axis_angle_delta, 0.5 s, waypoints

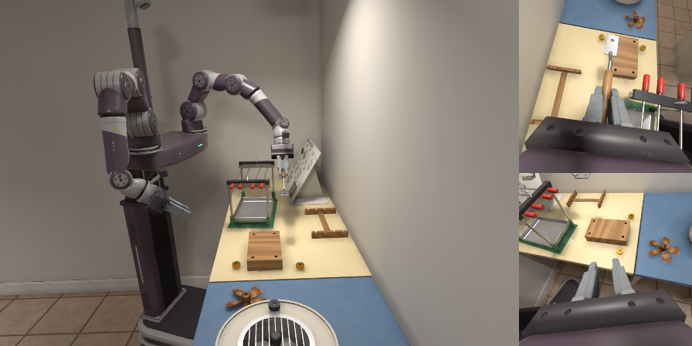R 330 -360 218, 58 50 -64, 65 -76 0, 26. L 551 42 241, 19 -59 -78, -95 -30 -1, 15. Base. Camera 896 -1135 631, -34 89 -30, 94 34 -5

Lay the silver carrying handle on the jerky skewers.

right position: 0.0 0.0 0.0; rotation: -0.86 -0.27 -0.42 0.1
left position: -8.1 3.7 8.4; rotation: -0.25 0.18 -0.95 2.4; gripper: 0.0
base: 0.0 0.0 0.0
